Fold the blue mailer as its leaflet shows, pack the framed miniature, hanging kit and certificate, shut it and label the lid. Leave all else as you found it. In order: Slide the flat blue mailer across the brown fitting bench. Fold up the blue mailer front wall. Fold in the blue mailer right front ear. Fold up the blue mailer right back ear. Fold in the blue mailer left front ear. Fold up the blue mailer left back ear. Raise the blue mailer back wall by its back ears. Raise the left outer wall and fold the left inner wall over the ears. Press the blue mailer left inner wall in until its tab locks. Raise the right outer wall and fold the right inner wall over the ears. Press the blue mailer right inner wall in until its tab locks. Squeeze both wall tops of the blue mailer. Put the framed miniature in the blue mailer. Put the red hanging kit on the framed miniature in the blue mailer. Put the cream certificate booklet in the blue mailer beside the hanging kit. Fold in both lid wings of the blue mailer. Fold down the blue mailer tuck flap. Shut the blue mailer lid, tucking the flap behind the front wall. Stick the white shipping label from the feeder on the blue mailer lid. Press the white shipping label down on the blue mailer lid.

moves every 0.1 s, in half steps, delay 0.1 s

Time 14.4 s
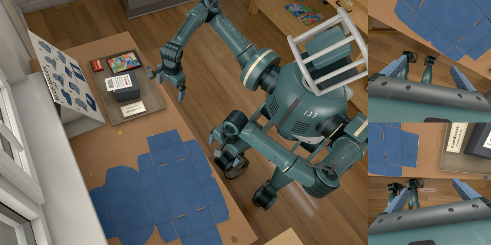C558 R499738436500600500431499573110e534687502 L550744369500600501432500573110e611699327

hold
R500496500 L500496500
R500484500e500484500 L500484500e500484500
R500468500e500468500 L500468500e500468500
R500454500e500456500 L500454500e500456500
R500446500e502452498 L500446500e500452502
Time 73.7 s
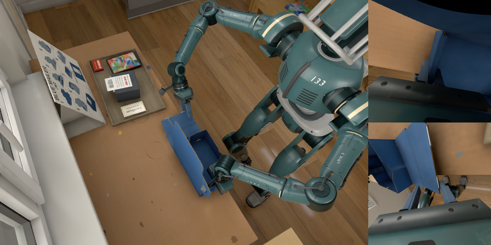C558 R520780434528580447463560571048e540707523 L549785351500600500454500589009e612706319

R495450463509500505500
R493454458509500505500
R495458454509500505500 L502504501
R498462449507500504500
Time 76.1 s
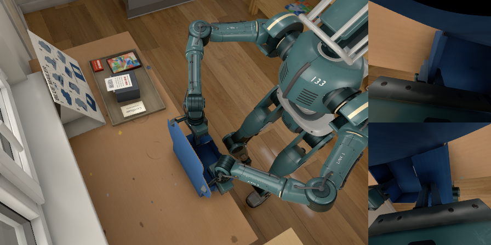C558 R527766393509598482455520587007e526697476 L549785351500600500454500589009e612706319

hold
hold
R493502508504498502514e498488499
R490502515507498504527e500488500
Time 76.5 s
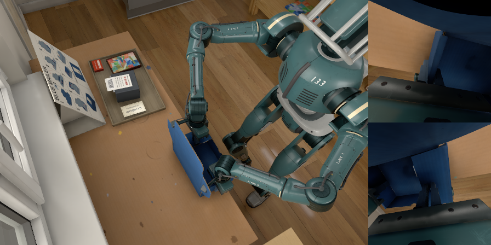C558 R526767394505599491455511589007e526695472 L549785351500600500454500589009e612706319

R488500518509498505500
R488502518509500505527
R488502518507500504500
R488502518507498504522
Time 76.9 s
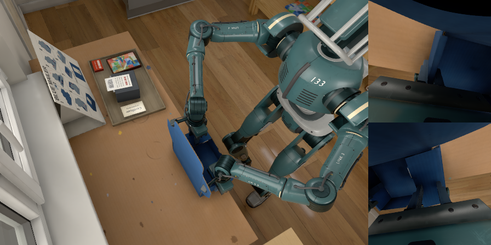C558 R524767397503600496453504588039e526693472 L549785351500600500454500589009e612706319

R489502517505498503500
R491504513502500501514
R492508510488502493500
R494512506472500485500
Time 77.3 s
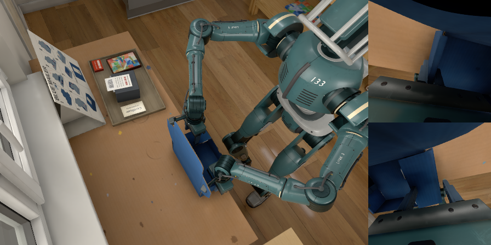C558 R522767401501600499453501588069e526693474 L549785351500600500454500589009e612706319

R498518504460500478500
R501518498456502476487
R504514493468502483500e506528544
R504510489483500493476
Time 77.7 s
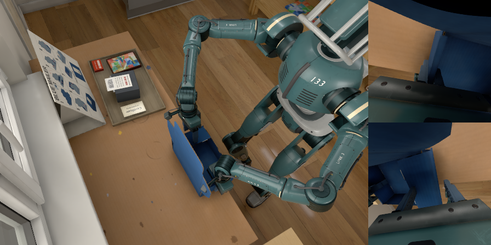C558 R522770402515596474455530584070e526700488 L549785351500600500454500589009e612706319

R505510487502500501500
R506512489512500507490
R504518493525500513500
R502526496533500518500
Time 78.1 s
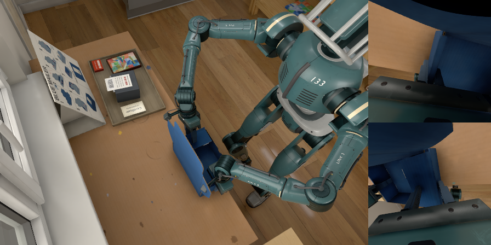C558 R522771400517594470456534583044e526701487 L549785351500600500454500589009e612706319

R503530499536500517500
R502532501534500516500
R501534503526500512500
R499532502514500508496
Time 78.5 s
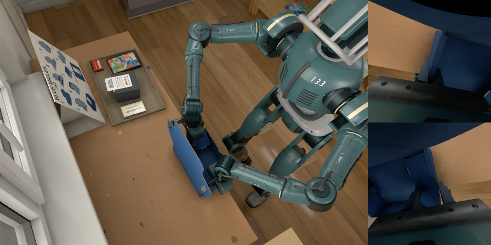C558 R523777399504600494453508588043e526699474 L549785351500600500454500589009e612706319

R497532505507500504500
R496530507504500502495
R497524505
R498518504500500500497
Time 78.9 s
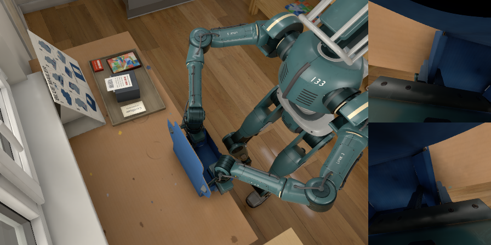C558 R523782400500600500453500588036e526701470 L549785351500600500454500589009e612706319

hold
R498506504500500500490
R494502506e499492502
R492500510502500501490
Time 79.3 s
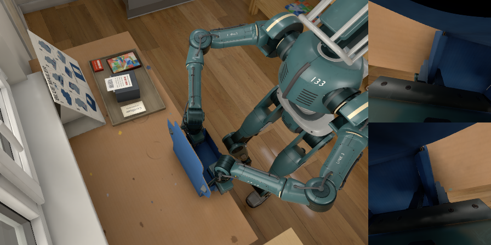C558 R523785400500600500453500588030e526702470 L549785351500600500454500589009e612706319

R492500511502500501490
R493500512502500501490
R494500511504500502490
R496502507504500502492
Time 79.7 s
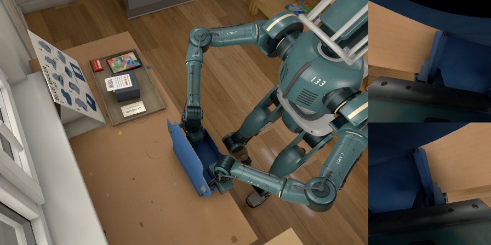C558 R522784402501600499453502588017e526701472 L549785351500600500454500589009e612706319

R496502503504500502494
R497502501502500501495
R497502501502500501495
R497502501500500500495
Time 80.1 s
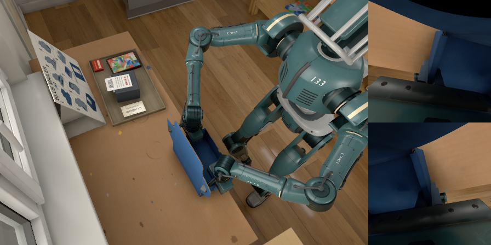C558 R521784403500600500453500588009e526701472 L549785351500600500454500589009e612706319

hold
hold
R497506501498500499507
R497512501
R497516501
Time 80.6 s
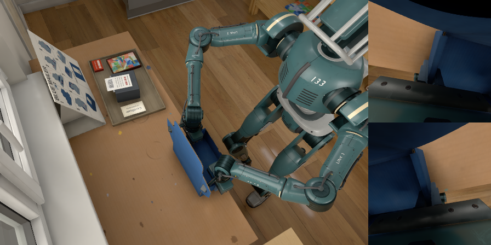C558 R521784403500600501453499588009e526701472 L549785351500600500454500589009e612706319

R497520501
hold
R499518502501500498505 L499504497498500499506
R499510502 L499502497
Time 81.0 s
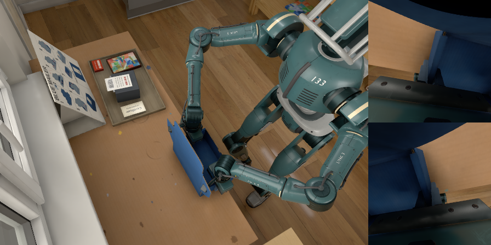C558 R521785403500600500453500588010e526701472 L549785351500600500454500589009e612706319

R497502501 L498500499500498500500
R489500503 L490500501500496500500
R478500506 L479500505
R462500511 L461500508
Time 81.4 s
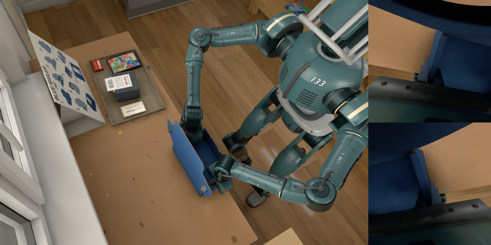C558 R521785403500600500453500588009e526701472 L549785351500600500453500588009e611706319

R449500513 L448500512
R436500517 L435500515
R431500517 L431500517
R433502518 L434500516
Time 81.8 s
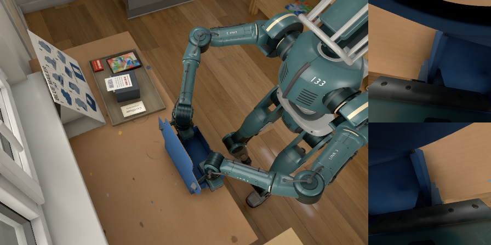C558 R510784405500600501453500588009e526702473 L538785354501600501453500588009e604708326

R441502516 L440500513
R455504512 L456502510
R471506507 L471504507
R486506504e502498496 L486504504
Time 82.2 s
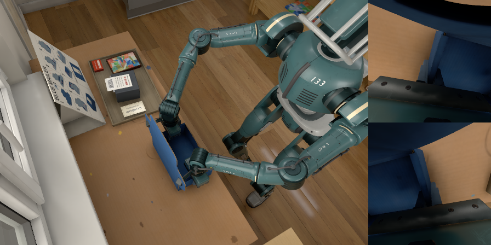C558 R498785409500600501452500588009e526704473 L526785357501600500452500588009e595710337

L496504500
hold
hold
R499506502498502499513 L498504499500500500513
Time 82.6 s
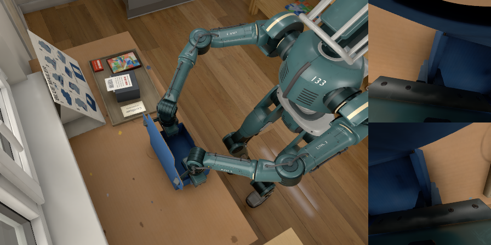C558 R496785409500600501452499588009e526703472 L524785358500600500452500588009e594710339

hold
hold
R501498498500500500500
R504492497 L502494501
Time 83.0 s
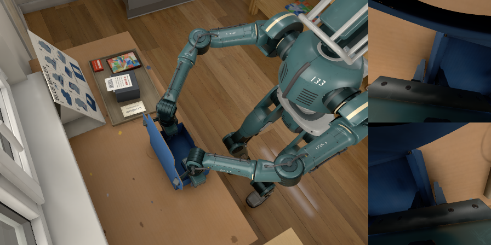C558 R496786409500600500453500588022e526704473 L524786357500600500452500588022e594710339

R501470498 L500470500
R500444500 L500442500
R500418500 L500416500e498450483
R501410498 L500412500
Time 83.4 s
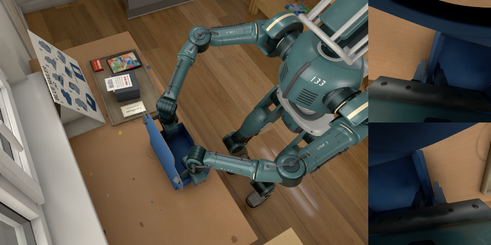C558 R496779409500600500453500588022e526701474 L524780358500600500452500588022e594707338

R500436500e496462507 L500438500
R500472500e500478500 L500472500
Re500494500 L500494500
hold
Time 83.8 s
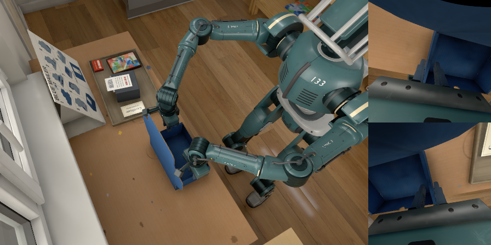C558 R496767409500600500453500588022e525694476 L524767358500600500452500588022e595700335

R500500500
R500500500500500500478 L500500500500500500478
hold
hold
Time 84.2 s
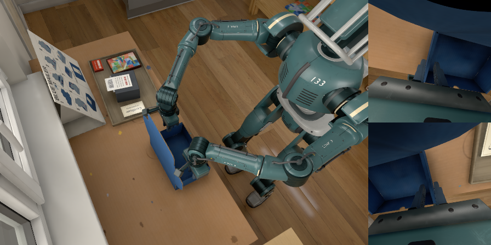C558 R496766409500600500453500588022e525694476 L524767358500600500452500588021e595700335

hold
hold
hold
R500500500502500501500 L500502500498500499500
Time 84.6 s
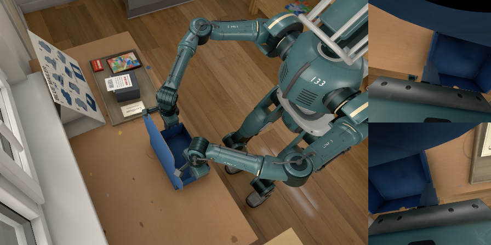C558 R496766409500600500453500588000e525694476 L524767358500600500452500588000e595700335

R498506499511498506500 L499508502489500494500
R498514499518498510500 L498514504481498489500
R498520499514498508500 L500518504
R500520500 L499520502495500497500
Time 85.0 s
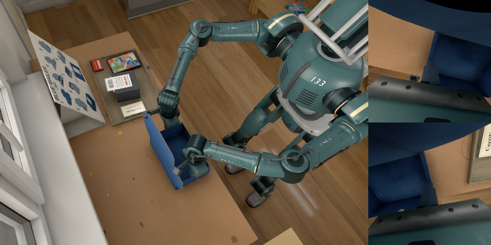C558 R496767409498600505452495588000e526693472 L524768358503600496452505588000e592700339

R500520500 L501520498498500499500
R500526500 L500524500
R502532501501500498500 L500532500
R502536501 L501536498
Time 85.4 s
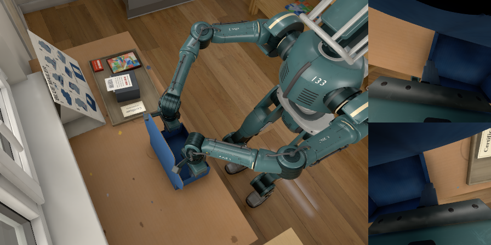C558 R496769409494599509452490587000e526694471 L524770358505599490452511587000e591701342

R501538503 L501536498
hold
hold
R501508503 L501506498
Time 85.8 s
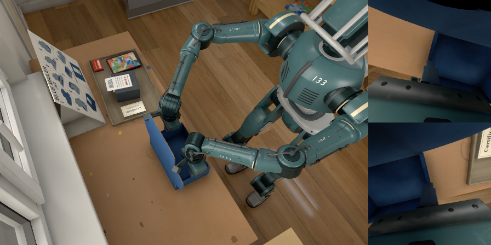C558 R496769409494599509452489587000e526695470 L524770358505599490452511587000e591701342

R502478505502502496540 L502476496503502499540
R503442524499504502540 L506442494510504503500
R507416554494508506540e497446572 L515418485514508508500e531458451
R511442593493510508540 L533434465519508508500e550464429
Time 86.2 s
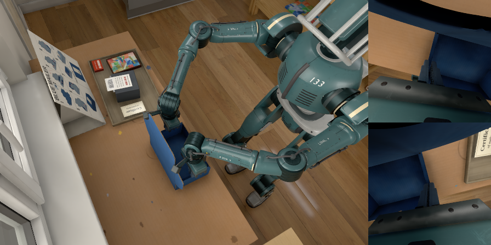C558 R496765410495599509453489588007e526692474 L524765358505600493453509588011e592699339

R512482616496510507540 L546468445519508506500
R512500628496510507540 L555486432519508506500
R514500633496510507540 L561490431517510507500
R516500634496510507540e550500634 L561490431517510507500
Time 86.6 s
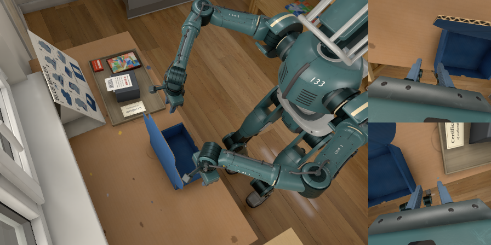C558 R498757432489599506460490591043e528686499 L533756348499600506458494591040e605695323

R515500631496508507540 L558492431518508505500
R514502628496508507540 L559492430518508505500e575500454
R515502631496510507540 L561492431516508504500
R515500631496510507500 L559490430515508506500
